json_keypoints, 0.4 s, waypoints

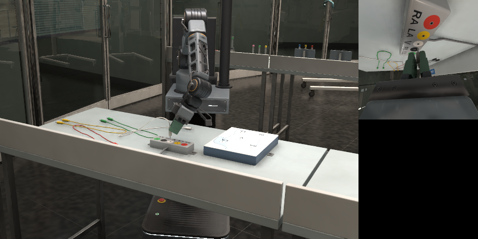R 561 -11 86, 6 -50 -87, 99 12 0, 11. Base. Camera 2110 188 598, -95 -11 -29, -12 99 1
{"arm": {"points": [553.7, 48.3, 189.5, 545.4, -13.2, 85.6, 576.1, -9.7, 85.7]}, "base": [0.0, 0.0, 0.000]}

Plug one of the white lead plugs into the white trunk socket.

{"arm": {"points": [555.5, 50.9, 179.8, 552.7, -10.0, 76.0, 572.6, -7.6, 76.0]}, "base": [-0.1, 0.0, 0.000]}
